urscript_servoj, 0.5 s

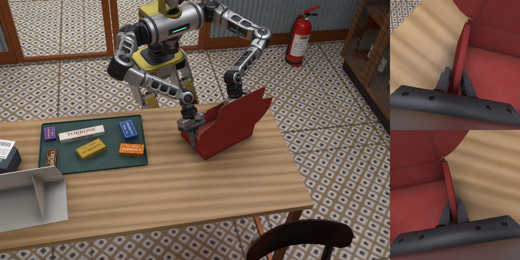R joints 106 39 -125 100 -112 54 69, 546 -206 43, 47 -6 -88, 3 -100 8, 11. L joints 84 22 -97 92 59 -73 -103, 535 52 29, 44 -1 -90, 1 -100 2, 25. Torso joints 320. Base. Camera 1504 -978 1377, -55 44 -71, 58 81 5
servoj([1.8495, 0.6793, -2.1797, 1.7477, -1.9585, 0.9469, 1.2037]) # right
rq_move(229) # right
servoj([1.4704, 0.3859, -1.6938, 1.6024, 1.0325, -1.2707, -1.7951]) # left
rq_move(196) # left
set_torso([0.320])
set_base([0.000, 0.000, 0.0000])

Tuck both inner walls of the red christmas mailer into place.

servoj([1.8400, 0.7172, -2.1618, 1.7505, -1.9395, 0.9091, 1.1829]) # right
rq_move(255) # right
servoj([1.4823, 0.3883, -1.6984, 1.6347, 0.9939, -1.2892, -1.7599]) # left
set_base([0.000, 0.000, 0.0007])
